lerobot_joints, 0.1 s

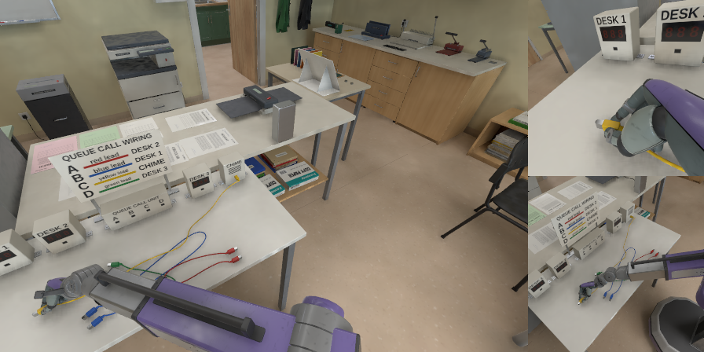R joints -32 74 153 34 -27 22, 655 486 28, -11 71 -69, 99 7 -8, 0, tips 16 42 122, 16 64 122, 6 36 85, -9 31 75, -18 31 67. Torso joints 681. Base. Camera 23 123 828, 60 -45 -66, -60 -80 0
{"j1.pos": -32.1, "j2.pos": 74.0, "j3.pos": 153.1, "j4.pos": 33.8, "j5.pos": -26.6, "j6.pos": 21.9, "grip.pos": 0, "thumb_x.pos": 16.0, "thumb_y.pos": 41.8, "thumb_z.pos": 121.5, "index_x.pos": 15.6, "index_y.pos": 64.2, "index_z.pos": 122.5, "middle_x.pos": 6.4, "middle_y.pos": 36.2, "middle_z.pos": 85.2, "ring_x.pos": -8.7, "ring_y.pos": 30.6, "ring_z.pos": 75.2, "little_x.pos": -17.5, "little_y.pos": 31.1, "little_z.pos": 67.0, "t1.pos": 681.1, "forward.pos": 0.0, "left.pos": 0.0, "turn_left.pos": 0.0}

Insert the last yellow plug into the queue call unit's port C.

{"j1.pos": -30.1, "j2.pos": 75.3, "j3.pos": 137.8, "j4.pos": 35.1, "j5.pos": -28.0, "j6.pos": 28.4, "grip.pos": 0, "thumb_x.pos": 17.4, "thumb_y.pos": 61.3, "thumb_z.pos": 112.1, "index_x.pos": 18.3, "index_y.pos": 46.6, "index_z.pos": 117.7, "middle_x.pos": 6.6, "middle_y.pos": 34.3, "middle_z.pos": 81.8, "ring_x.pos": -8.7, "ring_y.pos": 29.7, "ring_z.pos": 71.2, "little_x.pos": -16.0, "little_y.pos": 30.2, "little_z.pos": 63.0, "t1.pos": 681.1, "forward.pos": 0.0, "left.pos": 0.0, "turn_left.pos": 0.0}
